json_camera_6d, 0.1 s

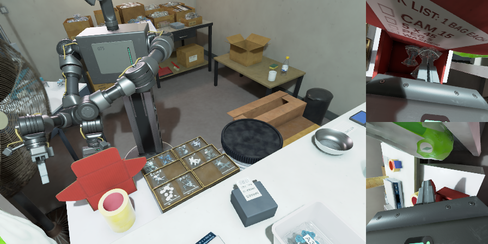R -501 212 754, 27 96 -3, -57 19 80, 0. L -349 216 879, 9 98 15, -87 16 -48, 3. Base. Camera 1618, -8 -78 -62
{"right": {"position": [-0.501, 0.212, 0.754], "rotation": [-0.776, 0.192, -0.601, -0.573, 0.187, 0.798], "gripper": 0.000}, "left": {"position": [-0.349, 0.216, 0.879], "rotation": [0.491, 0.086, -0.867, -0.866, 0.155, -0.475], "gripper": 0.003}, "base": [0.000, 0.000, 0.000]}

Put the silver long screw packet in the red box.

{"right": {"position": [-0.501, 0.211, 0.754], "rotation": [-0.776, 0.192, -0.601, -0.572, 0.187, 0.798], "gripper": 0.000}, "left": {"position": [-0.346, 0.230, 0.888], "rotation": [0.491, 0.097, -0.866, -0.867, 0.153, -0.474], "gripper": 0.000}, "base": [0.000, 0.000, 0.000]}
